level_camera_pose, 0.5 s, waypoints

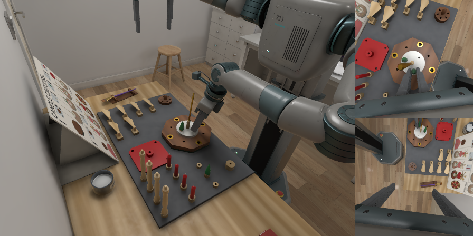R -82 278 952, 0 100 0, -88 0 -47, 128. L 104 549 644, -23 96 15, 47 -2 88, 17. Base. Camera 622, 4 62 78, 100 -6 0
R479569488500600500412500453128 L526637411477596515547498588017 B500500500

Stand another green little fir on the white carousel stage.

L526641411472595514547500588000
